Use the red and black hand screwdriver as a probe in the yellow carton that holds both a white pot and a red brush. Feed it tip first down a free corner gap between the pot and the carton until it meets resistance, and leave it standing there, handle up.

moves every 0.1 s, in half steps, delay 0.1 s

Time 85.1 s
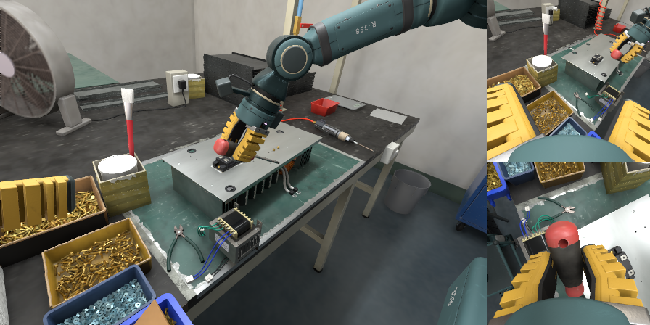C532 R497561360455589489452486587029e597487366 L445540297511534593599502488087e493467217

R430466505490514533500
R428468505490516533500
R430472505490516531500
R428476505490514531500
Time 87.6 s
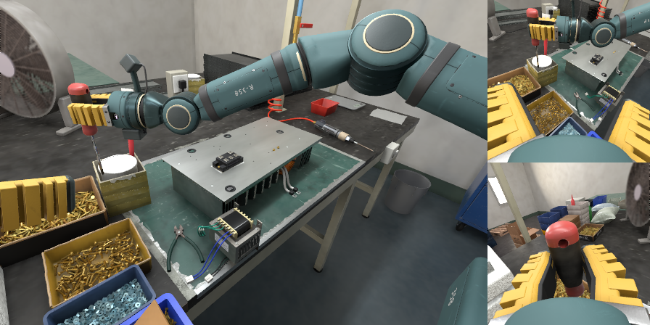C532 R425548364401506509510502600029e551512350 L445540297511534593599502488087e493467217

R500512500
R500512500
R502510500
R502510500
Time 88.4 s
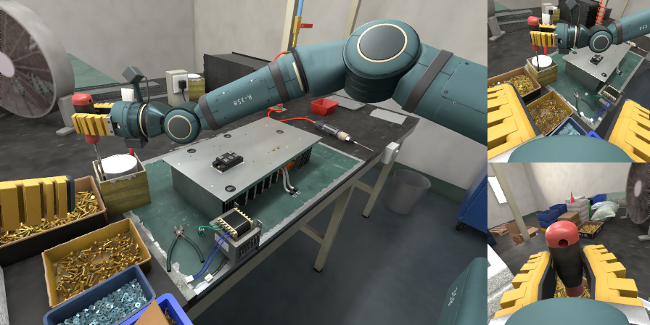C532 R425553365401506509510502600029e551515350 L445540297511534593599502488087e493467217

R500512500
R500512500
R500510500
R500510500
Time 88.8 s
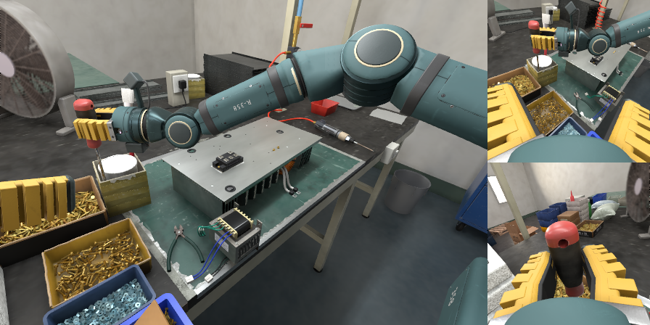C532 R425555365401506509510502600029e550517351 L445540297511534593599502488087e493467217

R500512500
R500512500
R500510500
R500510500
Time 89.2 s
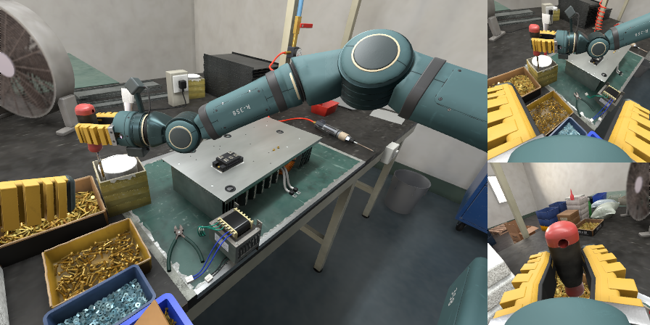C532 R425558365401506509510502600029e550519351 L445540297511534593599502488087e493467217

R500512500
R500512500
R500510500
R500510500
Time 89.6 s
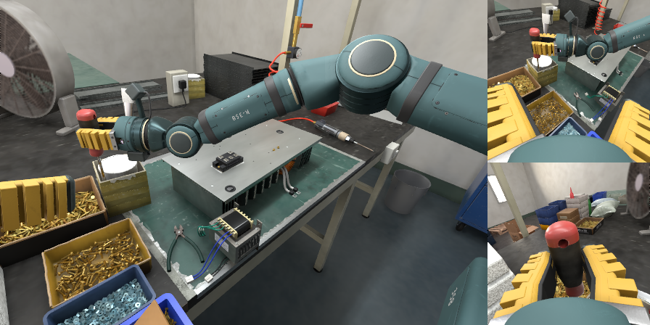C532 R425560365401506509510502600029e549520351 L445540297511534593599502488087e493467217

R500510500
R500512500
R500512498
R500512498
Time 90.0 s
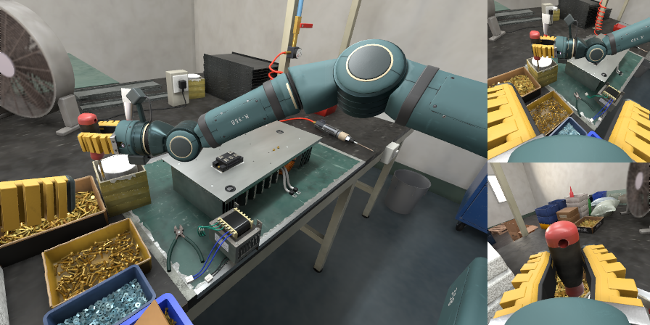C532 R425563365401506509510501600029e549522350 L445540297511534593599502488087e493467217

R500510500
R500510502
R500512500
R500512500
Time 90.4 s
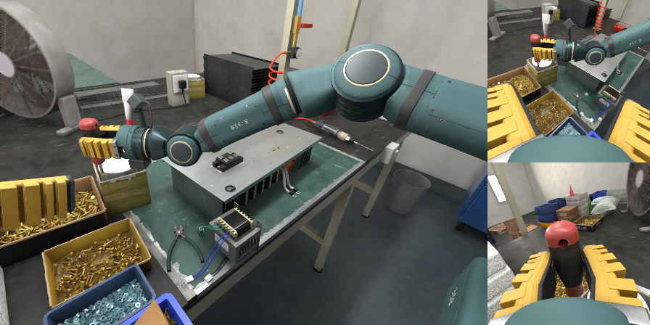C532 R425565365401506509510501600029e549524350 L445540297511534593599502488087e493467217

R502510500
R502510500
R500512500
R500512500
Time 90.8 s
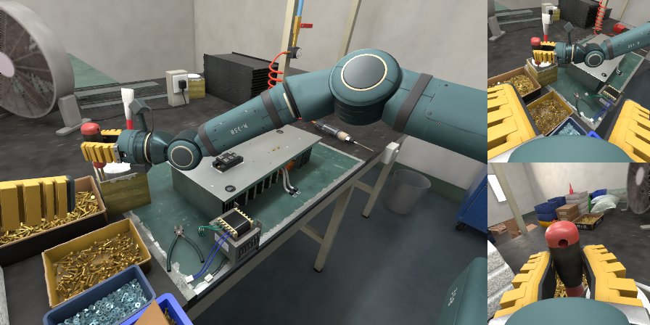C532 R426568365401506509510502600029e548526350 L445540297511534593599502488087e493467217

R500510500
R500510500
R500512500
R500512500
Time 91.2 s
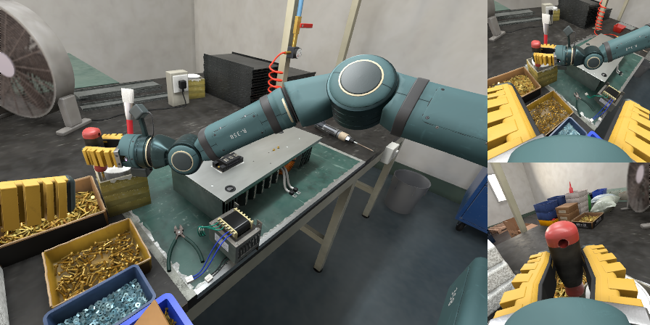C532 R425570365401506509510501600029e548528350 L445540297511534593599502488087e493467217

R500510500
R500510500
R500510500
R500512500
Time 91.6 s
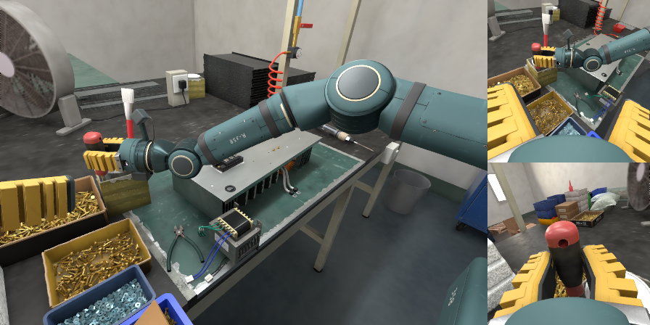C532 R425573364401506509510502600029e548529350 L445540297511534593599502488087e493467217

R500512500
R500512500
R500510500
R500508500
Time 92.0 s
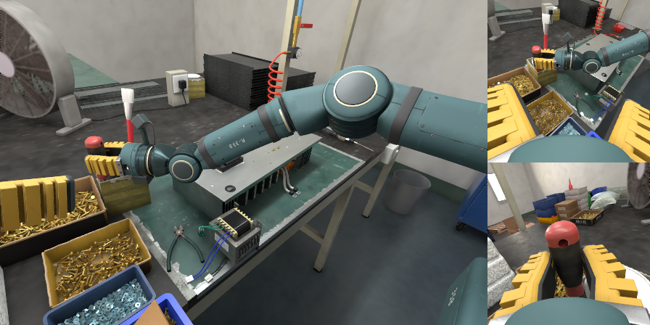C532 R425575365401506509510501600029e547532350 L445540297511534593599502488087e493467217

R500506500
R500508500
R500500500
hold
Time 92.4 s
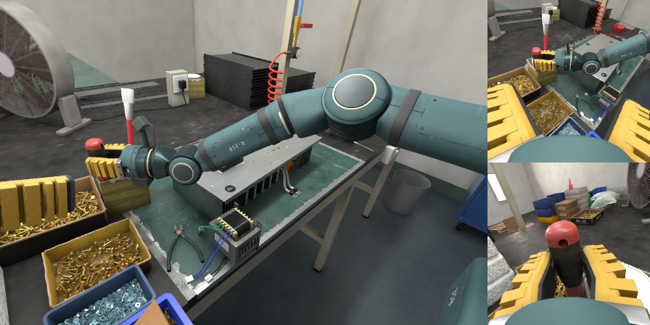C532 R425576364401506509510502600029e547533349 L445540297511534593599502488087e493467217

hold
hold
hold
hold
R500500500500500500531
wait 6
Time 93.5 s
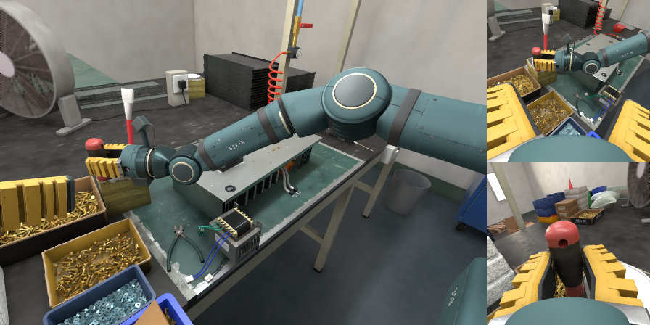C532 R425576364401506509510502600029e547532350 L445540297511534593599502488087e493467217

hold
R502500500
R514496499
R531492498500500500531
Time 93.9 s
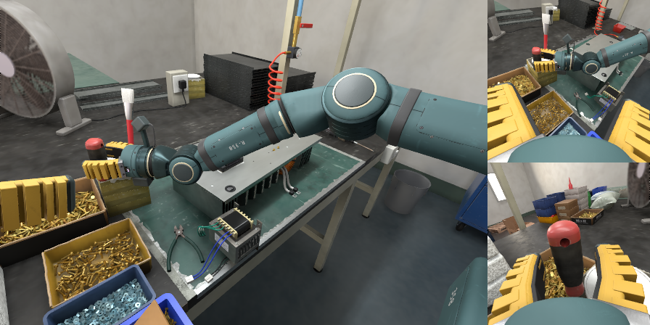C532 R426576364401506509510502600056e547532350 L445540297511534593599502488087e493467217

R554478494
R575464490
R581448493
R577436492
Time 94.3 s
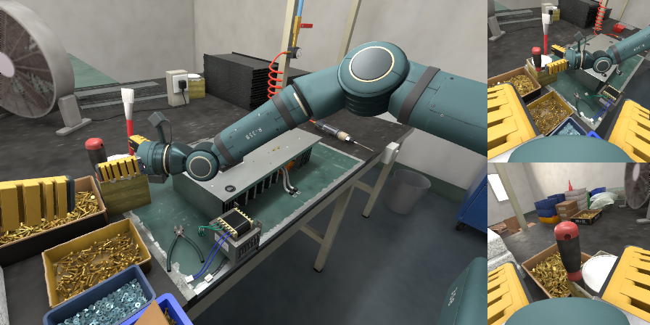C532 R437572363401506510510502600087e555520356 L445540297511534593599502488087e493467217

R556438492
R540446495
R521466498
R506488499
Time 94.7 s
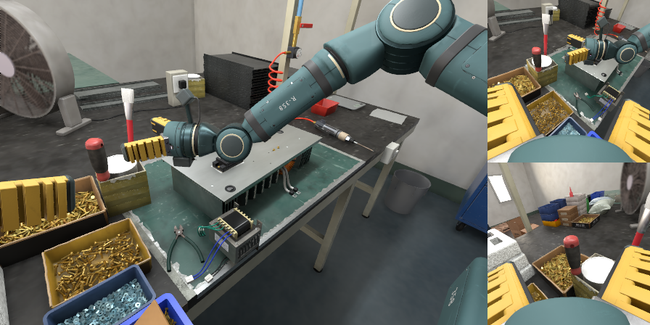C532 R450559362401506510510502600087e565504360 L445540297511534593599502488087e493467217

hold
hold
hold
hold
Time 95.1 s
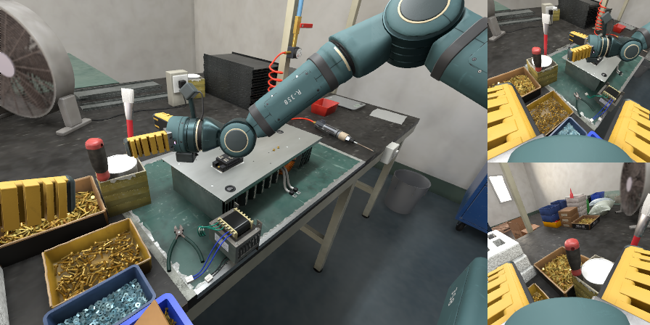C532 R451557362401506510510502600087e566502360 L445540297511534593599502488087e493467217

hold
hold
hold
hold
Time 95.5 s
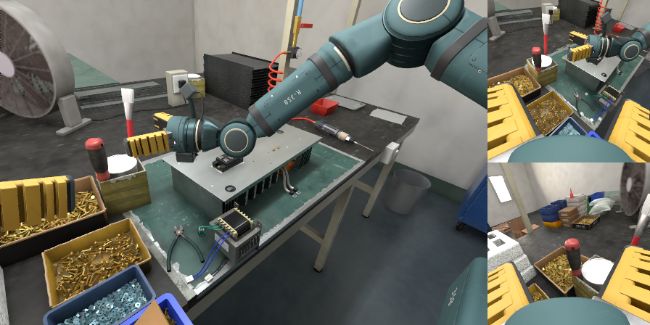C532 R451557362401506509510502600087e566502360 L445540297511534593599502488087e493467217

hold
hold
hold
hold
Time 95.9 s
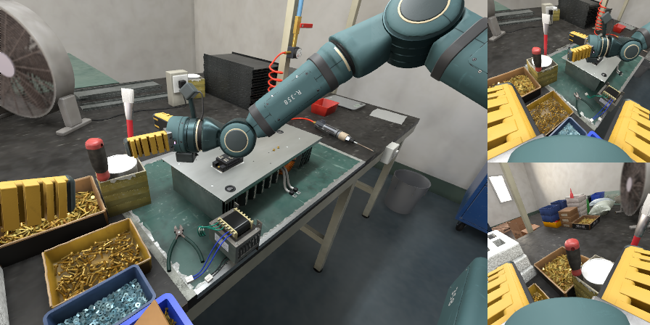C532 R451557362401506509510502600087e566502360 L445540297511534593599502488087e493467217

done
